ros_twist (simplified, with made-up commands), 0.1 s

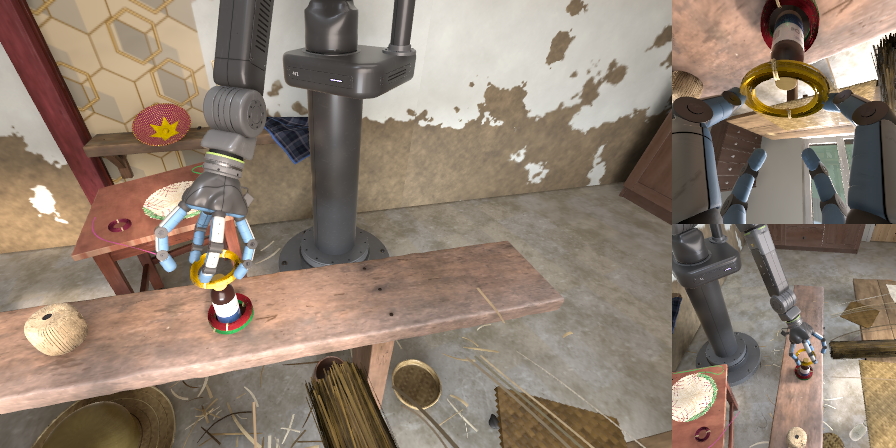R 652 175 172, 60 13 -79, 35 85 40, 91, tips 0 -64 147, 60 5 146, 0 43 146, -43 0 145. Camera 836 552 535, -66 -43 -61, -55 83 1

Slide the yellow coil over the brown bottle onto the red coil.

twist: {linear: {x: 0.007, y: 0.001, z: -0.084}, angular: {x: 0.03, y: 0.03, z: 0.00}}
gripper: {position: 0.076}
thumb: {thumb_x: 0.000, thumb_y: 0.000, thumb_z: 0.000}
index: {index_x: 0.009, index_y: -0.004, index_z: 0.000}
middle: {middle_x: 0.000, middle_y: 0.000, middle_z: 0.000}
ring: {ring_x: 0.000, ring_y: 0.000, ring_z: 0.000}
